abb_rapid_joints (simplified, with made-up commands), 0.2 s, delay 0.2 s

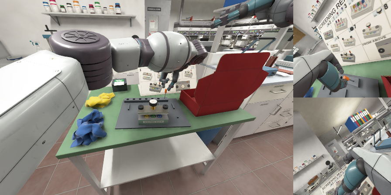R joints 80 60 8 134 -132 81 -76, 650 -363 453, 78 57 -26, 62 -75 24, 119, tips 21 -14 152, 30 130 154, 6 130 155. L joints 140 -12 -98 63 70 -104 97, 808 -253 120, -5 17 -98, -86 -51 -5, 10, tips 22 -36 153, 24 -79 155, 8 -54 93. Torso joints 284. Camera 264 -17 404, 83 -16 -54, -19 -98 0
T_ROB_R: MoveAbsJ [79.9,60.1,8.1,134.0,-132.1,80.7,-76.4], v10, fine, tool0;
T_ROB_R: g_MoveTo 119.0;
T_ROB_R: Set_thumb [21.3,-13.6,151.9];
T_ROB_R: Set_index [29.9,129.6,153.6];
T_ROB_R: Set_middle [5.7,130.3,154.5];
T_ROB_L: MoveAbsJ [140.3,-11.7,-98.1,62.7,70.2,-104.0,96.7], v10, fine, tool0;
T_ROB_L: g_MoveTo 10.1;
T_ROB_L: Set_thumb [21.7,-36.2,153.1];
T_ROB_L: Set_index [23.7,-79.1,154.9];
T_ROB_L: Set_middle [8.5,-54.3,93.0];
Set_torso [283.9];

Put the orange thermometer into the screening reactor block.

T_ROB_L: MoveAbsJ [139.1,-11.6,-98.5,63.3,69.4,-103.7,97.6], v30, fine, tool0;
T_ROB_L: Set_thumb [21.6,-36.4,153.0];
T_ROB_L: Set_index [23.7,-79.7,155.0];
T_ROB_L: Set_middle [8.7,-54.3,93.1];
